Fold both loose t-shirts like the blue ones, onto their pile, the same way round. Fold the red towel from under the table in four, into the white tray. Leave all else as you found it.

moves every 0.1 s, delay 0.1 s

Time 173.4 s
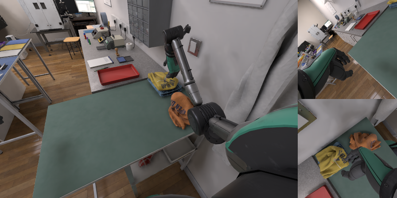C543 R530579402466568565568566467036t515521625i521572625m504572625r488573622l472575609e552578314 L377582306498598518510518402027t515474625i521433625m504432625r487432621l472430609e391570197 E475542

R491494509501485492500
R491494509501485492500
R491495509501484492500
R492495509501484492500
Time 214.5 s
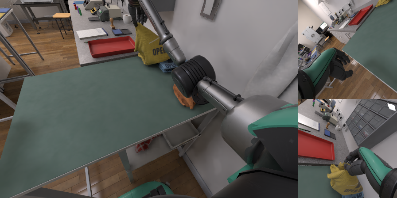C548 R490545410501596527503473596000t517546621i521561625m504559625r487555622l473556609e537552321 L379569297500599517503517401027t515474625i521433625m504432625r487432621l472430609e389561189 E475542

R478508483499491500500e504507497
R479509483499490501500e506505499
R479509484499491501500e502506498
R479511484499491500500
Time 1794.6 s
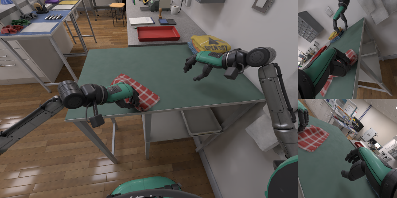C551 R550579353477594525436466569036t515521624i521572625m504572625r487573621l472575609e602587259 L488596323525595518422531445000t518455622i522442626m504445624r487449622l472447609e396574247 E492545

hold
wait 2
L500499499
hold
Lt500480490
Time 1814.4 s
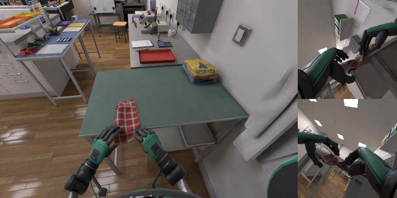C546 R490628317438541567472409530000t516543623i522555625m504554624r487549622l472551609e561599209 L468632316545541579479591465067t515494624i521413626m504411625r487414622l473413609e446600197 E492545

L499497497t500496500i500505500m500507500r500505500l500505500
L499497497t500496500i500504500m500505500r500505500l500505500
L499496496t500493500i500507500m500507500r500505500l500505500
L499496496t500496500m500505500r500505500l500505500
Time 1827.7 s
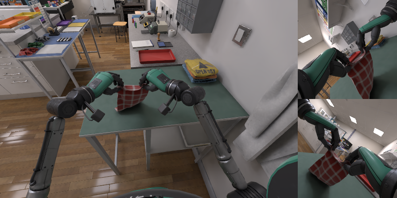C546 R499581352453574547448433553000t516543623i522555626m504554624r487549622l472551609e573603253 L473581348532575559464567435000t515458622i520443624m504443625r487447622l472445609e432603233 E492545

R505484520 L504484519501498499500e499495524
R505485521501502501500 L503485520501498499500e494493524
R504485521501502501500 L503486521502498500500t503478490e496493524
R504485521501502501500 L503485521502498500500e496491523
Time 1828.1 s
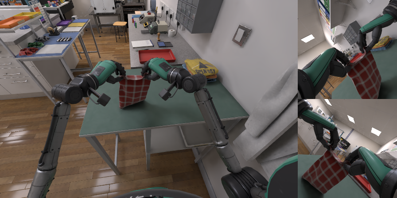C546 R501573362454573550450432554000t516543623i522555626m504554624r487549622l472551609e571600265 L475573358530573561467568435000t515458622i520443624m504443625r487447622l472445609e432600247 E492545

R505486521501502501500 L503485520501498499500e494490523
R505485521502502501500 L503485521501498499500m500508497r500501500e497490522
R504486521502502500500 L503486521502498500500i500514495e497489522
R504485521501502500500 L503485521502498500500l500501500e495487521
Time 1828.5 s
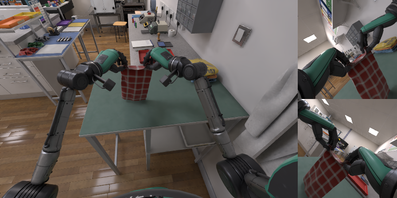C546 R503567370454572552453430554000t516543623i522555626m504554624r487549622l472551609e569598271 L476567367530572563469569435000t515457623i520443625m504443625r487448622l472445609e431597254 E492545

R504486520501502501500 L503486519501498500500e499489519
R503491512 L501491512m501509496
Lr500501500
L500500499t502477489
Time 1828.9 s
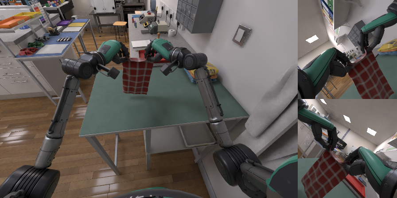C546 R504562376454571554454429554000t516543623i522555625m504554624r487549622l472551609e568595277 L477562373528571564470570435000t516458623i522443625m504443625r487448622l472446609e430592262 E492545

hold
hold
hold
hold
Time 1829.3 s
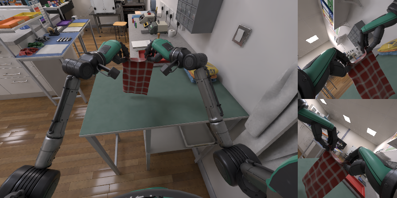C546 R504562377454571554454429554000t516543623i522555625m504554624r487549622l472551609e568595277 L478562373528571564471570435000t516458623i522443625m505443625r487449622l472446609e430592262 E492545

hold
hold
hold
hold
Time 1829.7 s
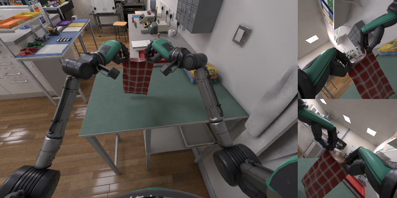C546 R504562377454571554454429554000t516543623i522555625m504554624r487549622l472551609e568595277 L478562373528571564471570435000t516458623i522443625m505443625r487449622l472446609e430593262 E492545

hold
hold
hold
hold
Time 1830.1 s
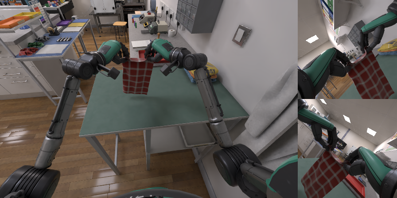C546 R504563376454571554454429554000t516543623i522555625m504554624r487549622l472551609e568595277 L478563373528571564471570435000t516458623i522443625m505443625r487449622l472446609e430593262 E492545

hold
hold
hold
hold
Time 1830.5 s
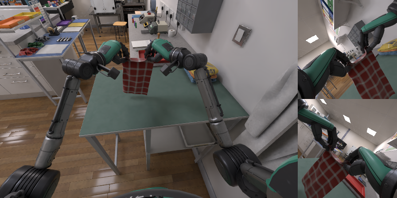C546 R504563376454571554454429554000t516543623i522555625m504554624r487549622l472551609e568595277 L478563373528571564471570435000t516458623i522443625m505443625r487449622l472446609e430593262 E492545

hold
hold
hold
hold
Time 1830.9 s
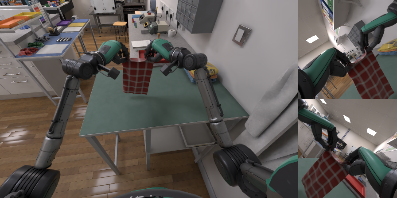C546 R504563376454571554454429554000t516543623i522555625m504554624r487549622l472551609e568595277 L478562373528571564471570435000t516458623i522443625m505443625r487449622l472446609e430593262 E492545

hold
hold
R499501508499500499500 L498501508
R498503516 L497503515499501501500
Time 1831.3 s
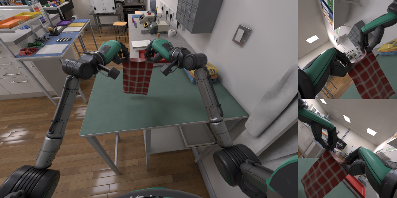C546 R504563377454571554454429554000t516543623i522555625m504554624r487549622l472551609e568595277 L477563374528571564471570435000t516458623i522443625m505443625r487449622l472446609e430593262 E492545

R498504519498499498500 L497504519498502501500
R498505519498498498500 L497504519497501501500
R498504519 L498504518498501501500
R498503518498499499500 L498503518498502501500
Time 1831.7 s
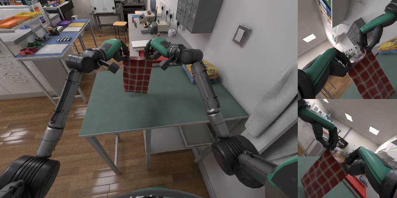C546 R503565386455573551451432555000t516543623i522555625m504554624r487549622l472551609e567590284 L476565382529574561468568434000t516458623i522443625m505443625r487449622l472446609e430588268 E492545

R497503517498499498500 L498503518498502501500
R497504518498499498500 L497503518498501501500
R497504519498498498500 L497504518498501501500
R498504516e501488513 L498505516499501501500e497488511
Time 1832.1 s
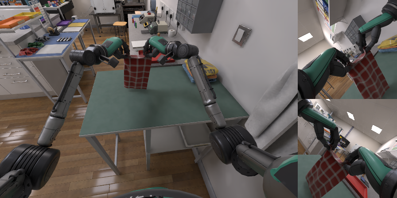C546 R501567394456576547448435556000t516543623i522555625m504554624r487549622l472551609e565585291 L475567390529576558466565432000t516458623i522443625m505444625r487449622l472446609e430583274 E492545

R500508505e510495504 L500508506499501501500e495495503
R501511494e511504495 L501510494e496505494
R502513488500500500500 L502512488e497510489
R502513487 L501513487
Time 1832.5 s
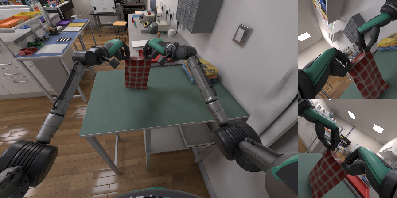C546 R501570394456576547448436556000t516543623i522555625m504553624r487549622l472551609e568584291 L475570390529577557465564432000t516458623i522443625m505444625r487449622l472446609e428582274 E492545

R501513488 L501513488
R501513489 L501513489
R502513487 L502513487
R503513484 L502513485
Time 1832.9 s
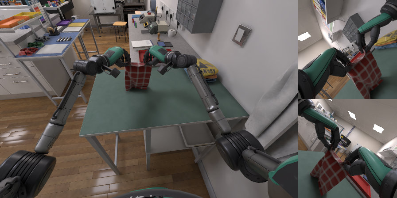C546 R502576389456576547448436556000t516543623i522555625m504553624r487549622l472551609e571589285 L476576385529577557465564432000t516458623i522443625m505444625r487449622l472446609e427586269 E492545

R503513483 L502513483
R502513484 L502513483
R502513484 L502513484
R502513484 L502513484
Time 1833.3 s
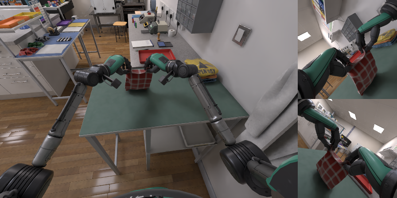C546 R503582382456576547448435556000t516543623i522555625m504553624r487549622l472551609e573593279 L477582378529577557465564432000t516458623i522443625m505444625r487449622l472446609e426591263 E492545

R503513484 L502513484
R503513484 L502513484
R502513484 L502513484
R502513484 L502513484
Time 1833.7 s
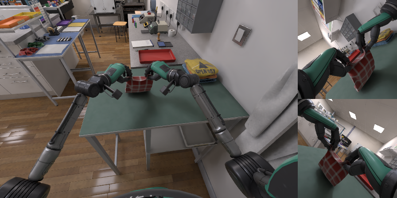C546 R504588375456576547448435556000t516543623i522555625m504554624r487549622l472551609e576596271 L478588371529577557465564432000t516458623i522443625m505444625r487449622l472446609e425595255 E492545

R502513484 L502512484
R503513484 L502512484
R503513483 L502513484
R502512483 L502513483
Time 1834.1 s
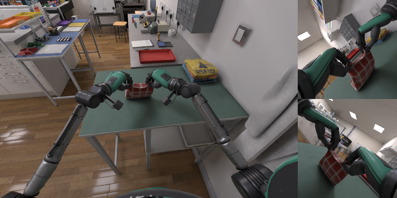C546 R505594368456576547448436556000t516543623i522555625m504554624r487549622l472551609e579599264 L479594364529577557464564432000t516458623i522443625m505444625r487449622l472446609e425598248 E492545

R502512483 L502512483
R502512483 L501512483500499500500
R503512483e503503481 L502512483
R503512483 L502512483500500500500
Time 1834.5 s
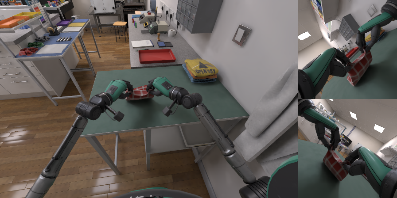C546 R506600359456577547448436556000t516543623i522555625m504554624r487549622l472551609e582601254 L480600356529577557465564432000t516458623i522443625m505444625r487449622l472446609e425601237 E492545

R502512483 L502512483
R502512484 L502512484
R503512484 L502512484
R503512483 L502512484
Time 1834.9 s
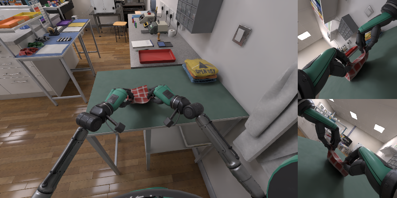C546 R507605353456576547448435556000t516543623i522555625m504554624r487549622l472551609e583601248 L481605349529576558465564432000t516458623i522443625m505444625r487449622l472446609e425601231 E492545

R502511484 L502510484
R502508486 L501508486
R502507487 L501508487
R502507487 L502507487
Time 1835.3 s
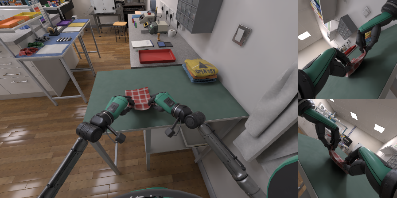C546 R508609346456576547448436556000t516543623i522555626m504554624r487549622l472551609e586600241 L482609343529577557465564432000t516458623i522443625m505444625r487449622l472446609e425602224 E492545

R502507487 L502507487
R502507488 L501507488
R501505492 L501504492
hold
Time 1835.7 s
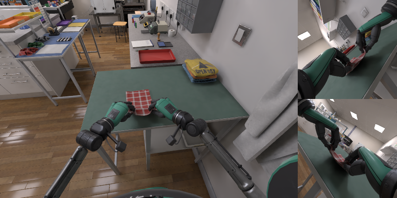C546 R509612341456577547448436556000t516543623i522555625m504554624r487549622l472551609e588599236 L483612337529577557465564432000t516458623i522443625m505444625r487449622l472446609e425601218 E492545

hold
hold
hold
hold
R500496504498499498500 L499496504498501501500
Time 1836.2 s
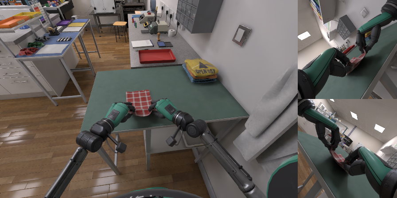C546 R509613341456577547448436556000t516543623i522555625m504554624r487549622l472551609e588599235 L483612337529577557465564432000t516458623i522443625m505444625r487449622l472446609e425601218 E492545

R499492509496499496500 L498493509496501502500
R498491512496499496500 L498492511495501503500
R498492512496499496500e491504516 L498492511495501503500
R498492511496498496500e491503517 L498491510495502503500
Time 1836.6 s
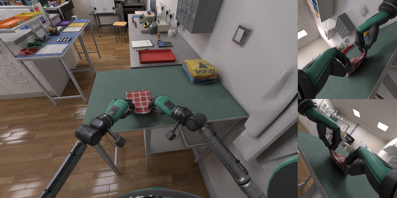C546 R508610344459580543444440558000t516543623i522555626m504554624r487549622l472551609e586600240 L482610340528580553462560429000t516458623i522443625m505444625r487449622l472446609e424601223 E492545

R498491510496498496500e493502519 L498491509495502503500e500499519
R498491511496499496500 L498491509495501503500
R498492511496499496500 L498491510495501503500
R498493513496499495500 L498493512494502503500
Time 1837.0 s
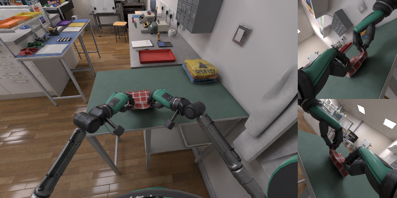C546 R507606349463586536439448560000t516543623i522555626m504554624r487549622l472551609e582601250 L481606345525586545458552426000t516458623i522443625m505444625r487449622l472446609e424601233 E492545

R498495514495499495500 L497495514494502503500
R497496515495498495500 L497496515494501504500
R497496515495498495500 L497497514494501504500
R497497515496498495500 L497497514494502504500
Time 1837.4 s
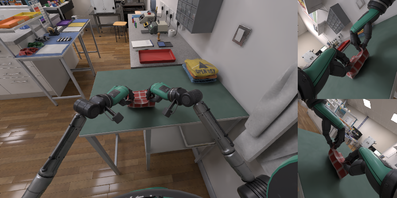C546 R506605354468590530435456562000t516543623i522555626m504554624r487549622l472551609e580600258 L481605350522590538454544423000t516458623i522443625m505444625r487449622l472446609e424599242 E492545

R497497515496498495500 L497496515495502504500
R498497515495499494500 L497496515495502504500
R498497515495499494500 L497497514494502504500
R497500515496498495500 L497500514494502504500
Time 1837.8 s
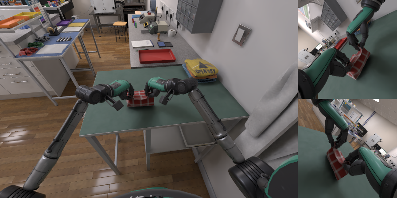C546 R505603360474594523430466563000t516543623i522556626m504554624r487549622l472551609e577597269 L479603356518594529450534421000t516458623i522443625m505444625r487449622l472446609e424596252 E492545

R497503515496498495500m501494497 L497502515494501504500
R498504516496499494500 L497504515494501504500
R498504516496499494500 L497504515495502504500
R498505515496498494500 L496505514495502504500
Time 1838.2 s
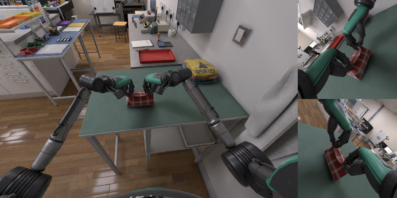C546 R503604367482597515426477563000t516543623i522556626m504554624r487549622l472551609e572592281 L478604363513597519446523419000t516458623i522443625m505444625r487449622l472446609e426590264 E492545

R497505515496498494500 L496505514495501504500
R498505515496498494500 L496504515494501505500
R498505515496498495500 L496505515494502505500i498515494
R499507513496499495500 L497507512495502504500
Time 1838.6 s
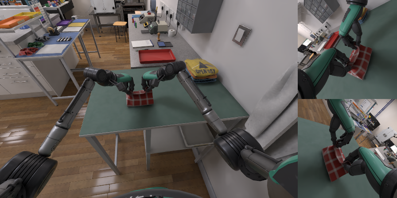C546 R502606373490599508422487562000t516543623i523556626m504554625r487549622l472551609e568586289 L477606369507599510443513419000t516458623i522442625m505444625r487449622l472446609e429585272 E492545

R499510511497499495500 L497509510497501503500
R499511509498499496500 L497510509497501503500i500515494
R499511508498499496500 L497511509496501503500e502489511
R499510509498499496500 L497511509497501504500e500487512
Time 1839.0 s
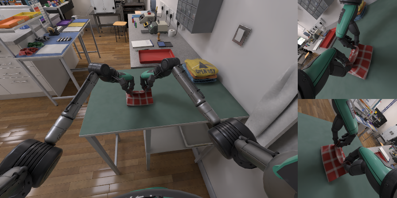C546 R501610377495600503421494561000t516543623i523556626m504554625r487549622l472551609e564583292 L476610372504600505441506420000t516457623i520442625m505444625r487449622l472446609e431582275 E492545

R500510509498499496500 L496510509497501504500e501488510
R501507506e499492507 L497506505e501493506
Ri497483493e502497503
R503501500500500499500
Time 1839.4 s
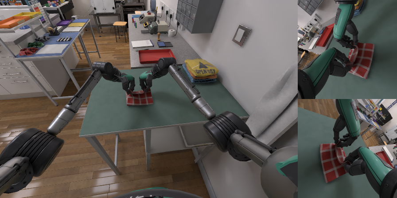C546 R500613380499600500420499560000t516544622i523556626m504554625r487549622l472551609e562580296 L476613375500600500439500421000t516457623i521442625m505443625r487449622l472446609e432577280 E492545

hold
hold
hold
R501505503 L497504503
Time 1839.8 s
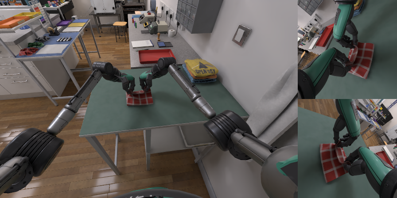C546 R500613380500600500420500560000t515544622i520557626m504554624r487549622l472551609e562579296 L476613376500600500439500421000t516457623i521442625m505443625r487449622l472446609e432578280 E492545

R501508505e502496503 L497507505
R500508506e503494505 L498508505
R501508507e501495504 L498508505
R501509506e498496503 L498508506
